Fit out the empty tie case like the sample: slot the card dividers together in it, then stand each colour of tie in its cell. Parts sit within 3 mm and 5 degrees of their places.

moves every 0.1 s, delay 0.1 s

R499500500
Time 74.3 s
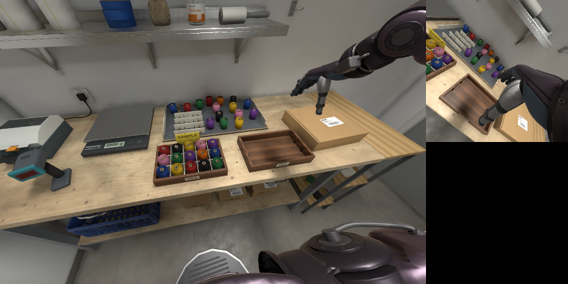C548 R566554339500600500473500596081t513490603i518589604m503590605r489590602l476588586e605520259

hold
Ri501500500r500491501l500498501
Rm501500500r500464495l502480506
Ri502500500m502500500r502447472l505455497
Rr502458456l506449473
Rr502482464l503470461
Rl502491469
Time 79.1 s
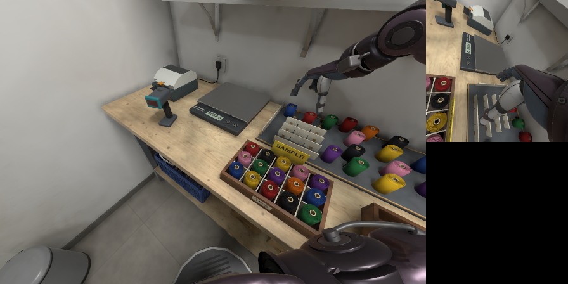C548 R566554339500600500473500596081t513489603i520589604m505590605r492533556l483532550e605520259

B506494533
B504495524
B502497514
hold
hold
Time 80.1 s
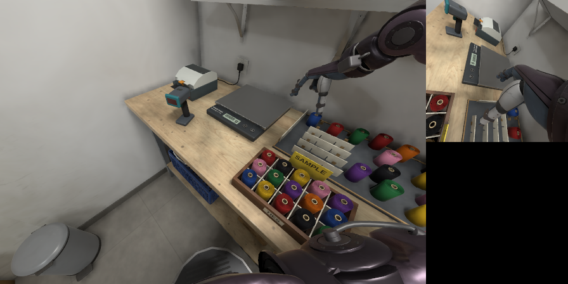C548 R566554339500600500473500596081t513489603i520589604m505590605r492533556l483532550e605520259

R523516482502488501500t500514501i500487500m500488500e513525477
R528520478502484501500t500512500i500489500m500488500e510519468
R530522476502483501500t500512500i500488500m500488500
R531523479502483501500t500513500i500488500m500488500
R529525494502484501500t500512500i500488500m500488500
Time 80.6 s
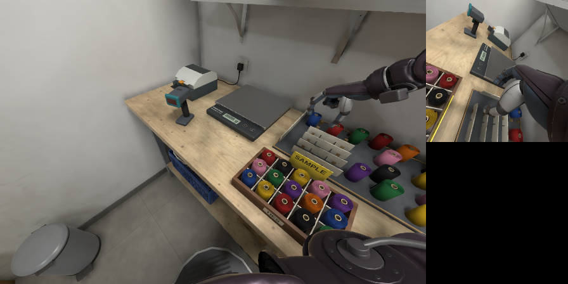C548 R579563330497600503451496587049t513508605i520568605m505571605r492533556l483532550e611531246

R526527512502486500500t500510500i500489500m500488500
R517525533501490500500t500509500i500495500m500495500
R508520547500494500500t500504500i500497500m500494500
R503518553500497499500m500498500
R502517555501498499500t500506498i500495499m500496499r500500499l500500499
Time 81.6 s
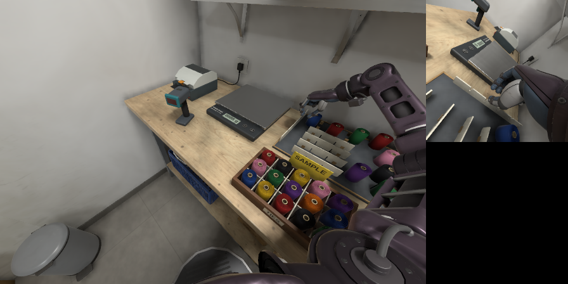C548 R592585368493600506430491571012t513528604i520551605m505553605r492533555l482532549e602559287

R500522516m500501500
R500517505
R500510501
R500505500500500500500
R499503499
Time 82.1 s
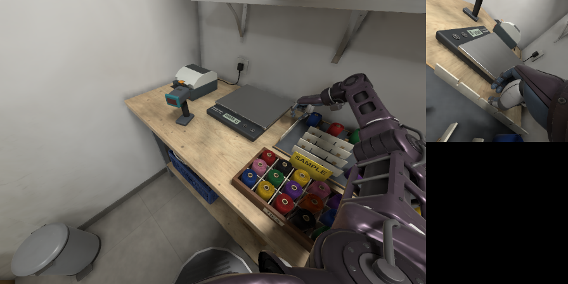C548 R593596377494600506430491570015t513526604i520554605m505554605r492533555l482532550e594561297

R498501499
hold
hold
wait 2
R498498498
hold
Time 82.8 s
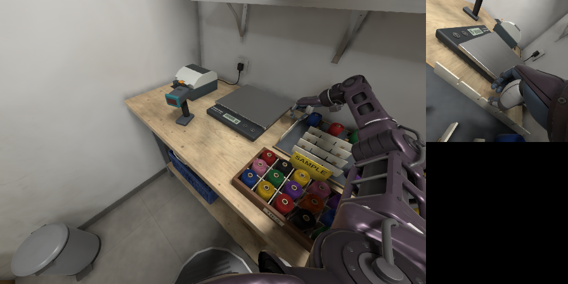C548 R593597377494600506429491570015t513526604i520554605m505554605r492533555l482532550e594561297

hold
hold
hold
Re501495499
Re502491498
R499499498e503489498
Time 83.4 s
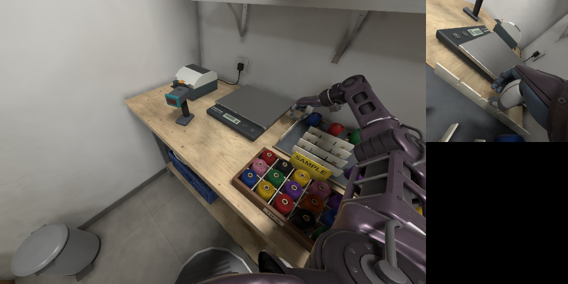C548 R592597377494600506429491570015t513526604i520554605m505554605r492533555l482532550e594560297

Re502491499
hold
Re501492501
hold
hold
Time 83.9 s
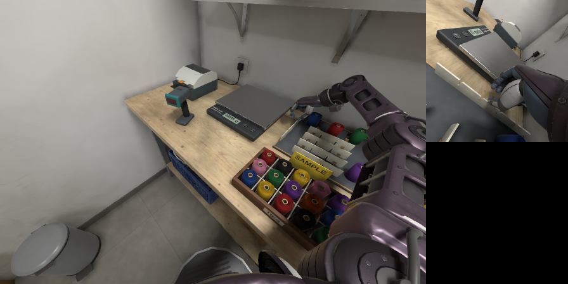C548 R592596377494600506429491570015t513526604i520554605m505554605r492533555l482532550e595556296

hold
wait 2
R500505497500501500500
R502510495
R502514495
R501515497
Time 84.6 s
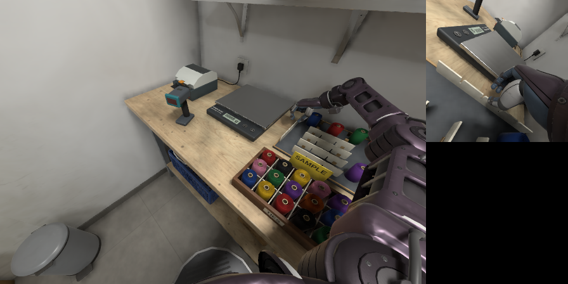C548 R593599376494600506430491571015t513526604i520554605m505554605r492533555l482532550e596556295

R499514498
R499512499
R499507499
hold
hold
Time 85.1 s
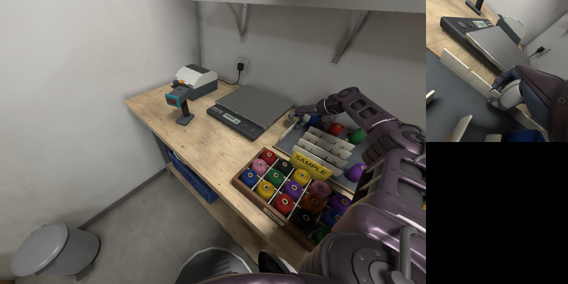C548 R594606375494600506430491571015t513526604i520554605m505554605r492533555l482532550e596559295

Rt500504500i500496500m500496500
hold
Ri500495500m500495500
Rt500503500i500495500m500495500
Rt500503500i500495500m500495500
Rt500503500i500495500m500495500
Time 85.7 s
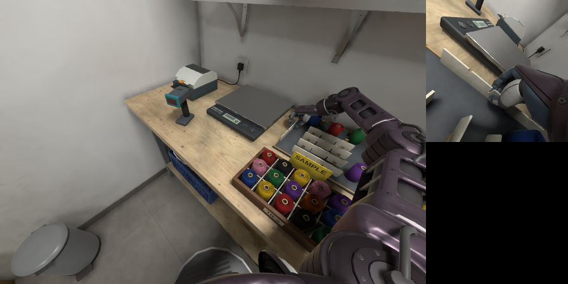C548 R593606375494600506430491571006t513530604i520548605m505548605r492533555l482532550e596559295

Rt500503500i500495500m500495500
Rt500504499i499497499m500498499
Rt502517493i498492496m499493495r500501498l500501498
Rt504528485i496488493m499488492r500500497l501500498
Rt505530482i496486492m499486491l501500498
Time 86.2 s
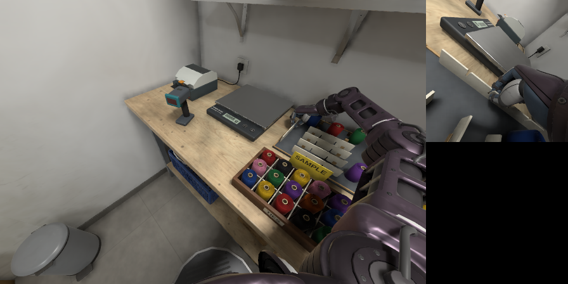C548 R593606375494600506430491571000t513532604i520543605m505544605r492534555l482533550e596559295

Rt504529484i497484492r500500498l501500498
R499497499r500500498
R499489499r500500498l500500498
R499480499r500500498l500500498
R499469499
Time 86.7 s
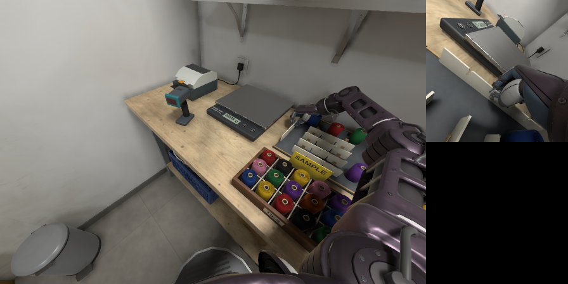C548 R593604375494600506430491571000t513534603i520543605m505544605r492533551l483533547e596558295

R498461498r500500498l500501498
R497459498500501500500
R494460496500502500500
R480470491500504499500r500501499l500501499
R466481485500507499500
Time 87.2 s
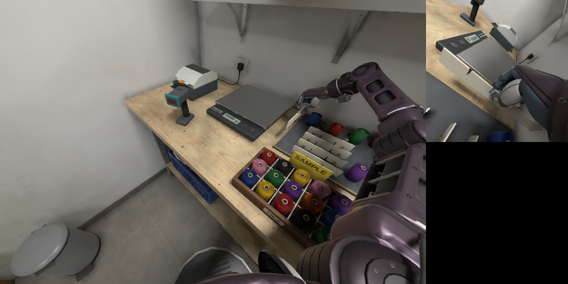C548 R592585375494600506431491572000t513534603i520543605m505544605r492533549l482534544e597552293

R459491481500509500500
R458497480500509501500
R466500484500507501500r500501499
R476500489500504501500
R487500495500502501500
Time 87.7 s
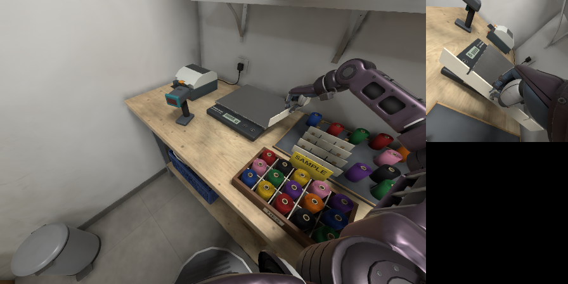C548 R574580367496600507442492581000t513534603i520543605m505544605r492535548l482535543e605551283

hold
hold
hold
R499499499
hold
B499500495
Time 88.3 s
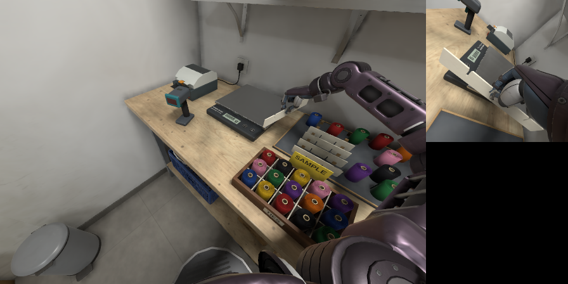C548 R571580365495600507444491582000t513534603i520543605m505544605r492535547l482535543e605551282

B498499487
B496499477
B495498469
B493498460
B492498452
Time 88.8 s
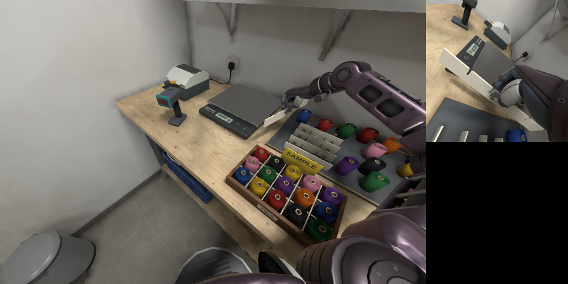C548 R571580365495600507444491582000t513534603i520543605m505544605r492535547l482535543e605551282

B490498444
B489497438
B488497432
B488497428
B487497424
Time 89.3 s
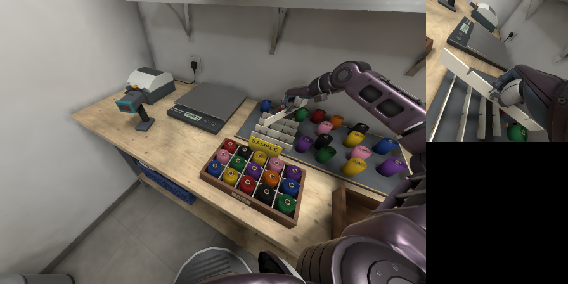C548 R571580365495600507444491582000t513534603i520543605m505544605r492535547l482535543e605551282

B486497421
B486497419
R499499498 B486497420
B486496419
B487496422
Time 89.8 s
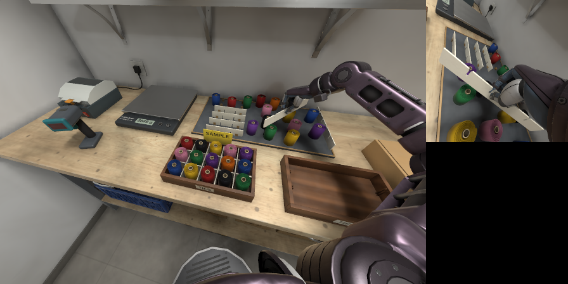C548 R571580365495600507444491582000t513534603i520543605m505544605r492535547l482535543e605551282

B487497425
B487497428
B488497433
B490498439
B491498445
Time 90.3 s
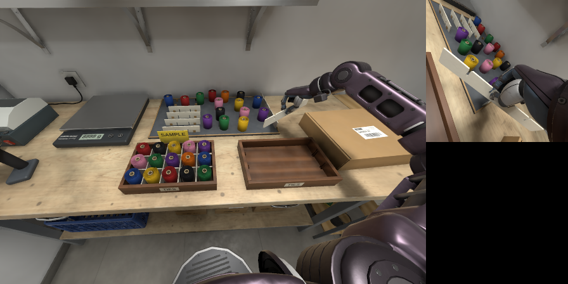C548 R571580365495600507444491582000t513534603i520543605m505544605r492535547l482535543e605552282

B492498453
B493498461
B495498469
B496499478
B498499488
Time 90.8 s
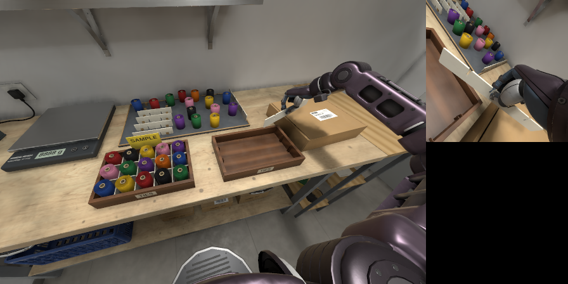C548 R571580365495600507444491582000t513534603i520543605m505544605r492535547l482535543e605552282

hold
hold
hold
hold
hold
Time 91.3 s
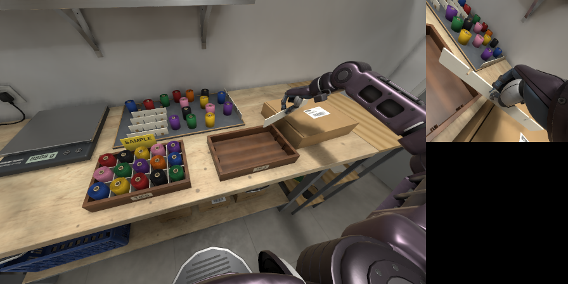C548 R571580365495600507444491582000t513534603i520543605m505544605r492535547l482535543e605551281

R489501494500502500500
R476502489500505500500
R463504483500509500500
R454505478500511500500
R450506476500511500500
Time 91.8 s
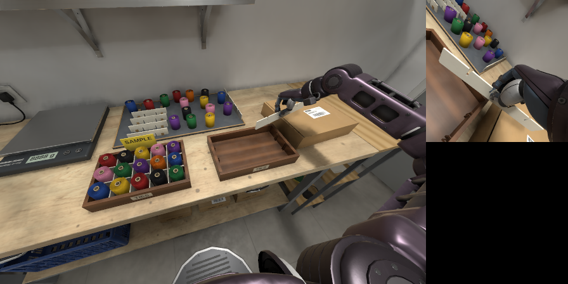C548 R562581361496600508450491586000t513534603i520543605m505544605r492535547l482535543e606552280

R449506477500512500500i495484491r499501500
R449508477500512500500
R454510479500511501500
R466515484499508501500
R479518490499505501500
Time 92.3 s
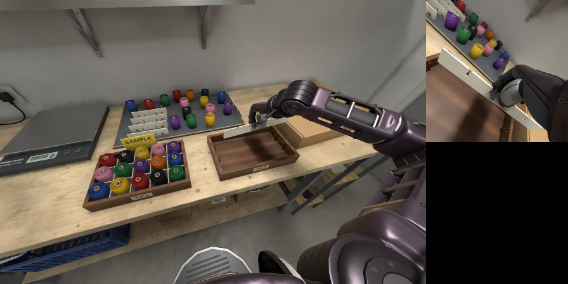C548 R536586349498600509469491595000t513534603i520543605m505544605r491536547l482535543e601553288

R490515495
R497510498e500499501
R499506499
R499503500
hold
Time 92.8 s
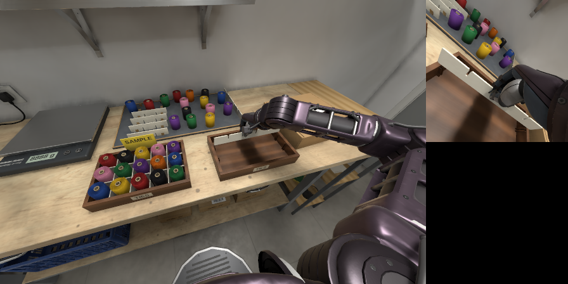C548 R530593347497600508474491596000t513534603i520543605m505544605r491536547l482535543e599554292

hold
hold
hold
R500500499503501499500
R500500500505502499500
R500501500505503499500
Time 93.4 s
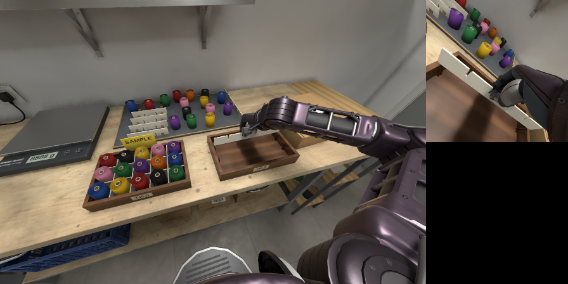C548 R530593347498599510474490596000t513534603i520543605m505544605r491536547l482535543e599554291

R499502499
R499503499502501500500
R499503500
R499502500
hold
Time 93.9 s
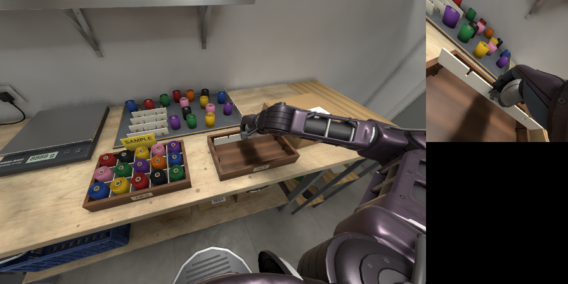C548 R530594347499599515477485596000t513534603i520543605m505544605r491536547l482535543e599555291

hold
hold
R500500499500500498500
R500501499500500497500
R499503499
R499505499501500499500
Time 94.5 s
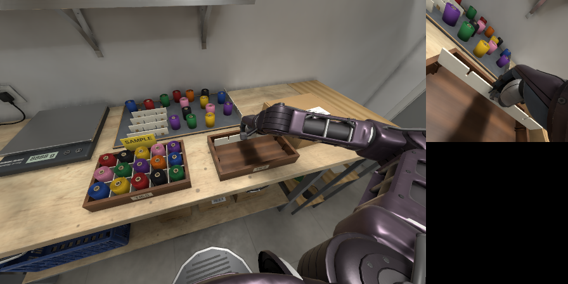C548 R531595347501599515477485596000t513534603i520543605m505544605r491536547l482535543e599555292

R498505499501500499500
R497504499500500498500
R497502499500500499500
R497502499
R498502499500500501500
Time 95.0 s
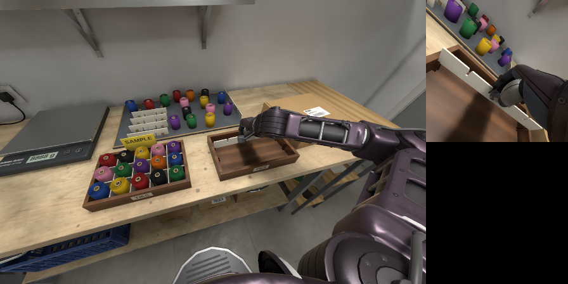C548 R530597347503599516476485596000t513534603i520543605m505544605r491536547l482535543e598556293

R499503499499499502500
R500504499499500502500
R500504499500500502500
R500503500500500502500
R500502500
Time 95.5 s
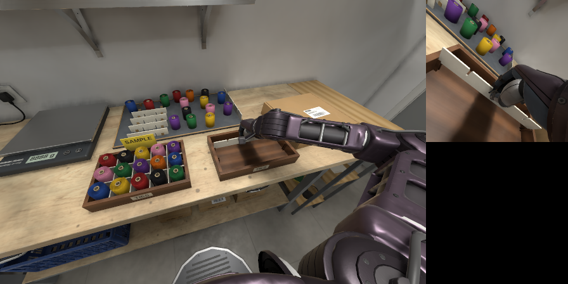C548 R530599347500599515477485596000t512534603i520543605m505544605r491536547l482535543e599557292

hold
hold
R499500499
hold
hold
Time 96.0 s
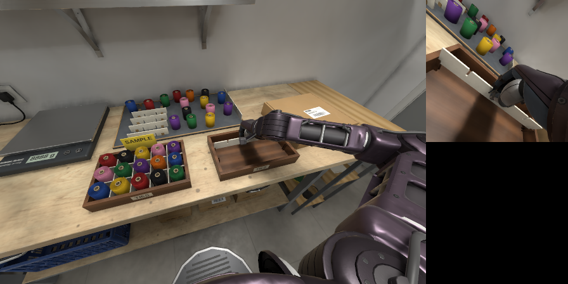C548 R530600347499599515477485596000t512534603i520543605m505544605r491536547l482535543e599557291

hold
R499505499499500500500
R499511499
R499512499498500499500
R499511499
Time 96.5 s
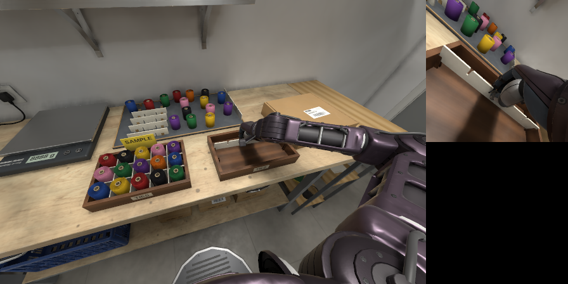C548 R530602347498599514477486596000t512534603i520543605m505544605r491536547l482535543e599558291

R499508499i495483491
R499504499
R500501499
R500500499
hold
hold
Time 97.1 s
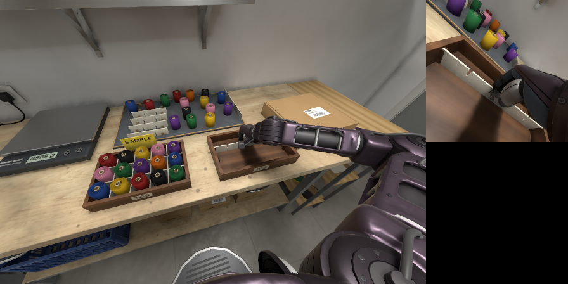C548 R530606347499599513477487596000t512534603i519543605m505544605r491536547l482535543e598559292

R499500499500499500500t502515494i498491496m500492496
Rt500499500i500499500m500499500
R499498499t500498500i500502500m500502500
R499497499t500496500i500504500m499504500
R499491499t500494500i500508500m500508500r500500501l500500501
R499483499t500493501i500508500m500507500r500499504l500499503
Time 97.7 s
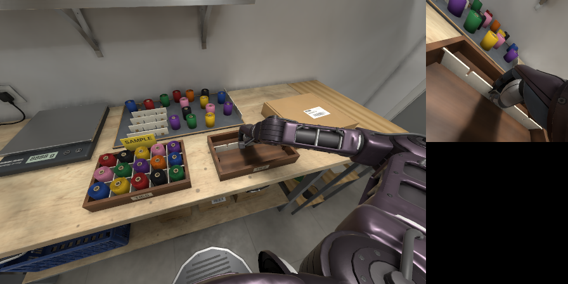C548 R530606347499599513476488596003t512531604i520546605m505546605r491536547l482535543e599559292

R499474499500501500500t500496501i500505500r500499503
R499467499r500499505l501498503
R499464499r500499504l501499503
R499465499r500499504l501499502
R499471500r500500502
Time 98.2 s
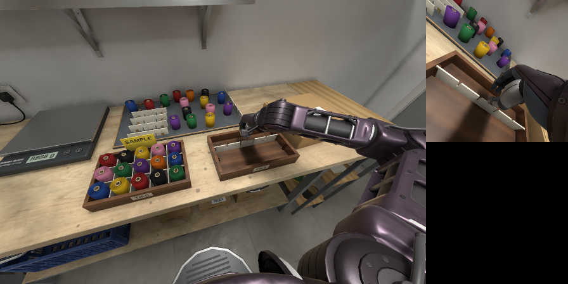C548 R530591347499599513477487596016t512525605i520553605m505553605r491534553l482533548e599555292

R499480500l500500501
R499490500r500500501l500500501
R499496499
Rl500500501
hold
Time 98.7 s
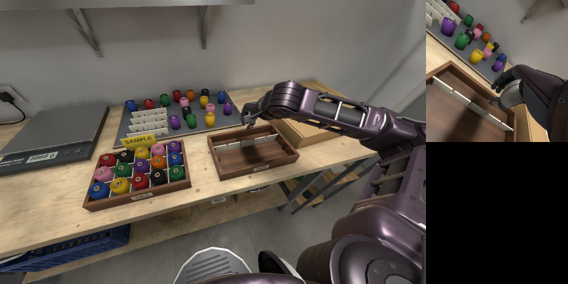C548 R530582347499599513477488596016t512525605i520553605m505553605r491534555l482532549e598552293

hold
hold
R499500500
R500501500
hold
R499500500
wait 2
